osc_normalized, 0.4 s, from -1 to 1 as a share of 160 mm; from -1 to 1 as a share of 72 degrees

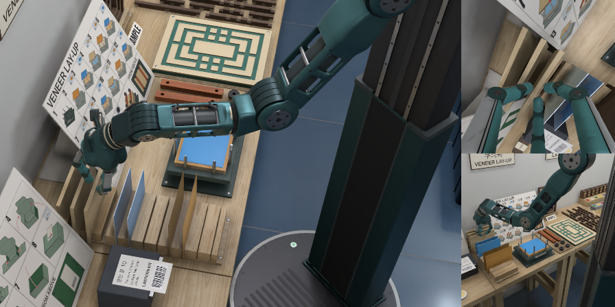R 552 -275 143, 12 -13 -98, -66 73 -18, 23, tips 0 -20 153, 17 10 152, -17 10 153. Base. Camera 1066 694 1487, -45 -48 -75, -78 62 7

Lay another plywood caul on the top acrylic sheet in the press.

[0.000, -0.004, -0.068, 0.000, 0.000, 0.000, 0.84, 0.000, 0.037, 0.001, -0.023, -0.010, 0.000, 0.032, -0.020, 0.001, 0.000, 0.000, 0.000]
